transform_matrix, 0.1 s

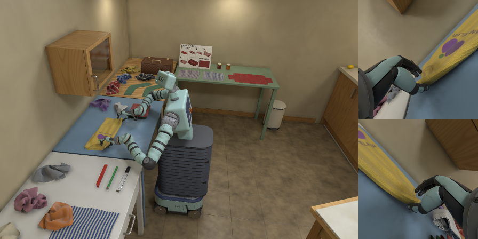R 560 -98 30, 55 0 -83, 83 1 55, 32, tips 13 18 105, 18 62 105, 3 62 105. L 565 275 30, 56 0 -83, -83 0 -56, 31, tips 13 -18 104, 18 -62 105, 4 -60 105. Base. Camera -90 1699 1227, 7 -84 -54, -99 -11 5
right matrix: -0.007 0.833 0.554 0.560 1.000 0.006 0.003 -0.098 -0.001 0.554 -0.833 0.030; gripper: 0.032; thumb: 0.013 0.018 0.105; index: 0.018 0.062 0.105; middle: 0.003 0.062 0.105
left matrix: 0.004 -0.832 0.555 0.565 -1.000 -0.003 0.003 0.275 -0.001 -0.555 -0.832 0.030; gripper: 0.031; thumb: 0.013 -0.018 0.104; index: 0.018 -0.062 0.105; middle: 0.004 -0.060 0.105
base: 0.000 0.000 0.000

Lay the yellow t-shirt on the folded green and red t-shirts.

right matrix: -0.007 0.840 0.543 0.559 1.000 0.006 0.003 -0.098 -0.001 0.543 -0.840 0.031; gripper: 0.035; thumb: 0.013 0.015 0.104; index: 0.018 0.063 0.105; middle: 0.003 0.063 0.105
left matrix: 0.004 -0.838 0.546 0.563 -1.000 0.000 0.008 0.275 -0.007 -0.546 -0.838 0.032; gripper: 0.035; thumb: 0.013 -0.015 0.104; index: 0.018 -0.063 0.106; middle: 0.004 -0.063 0.105
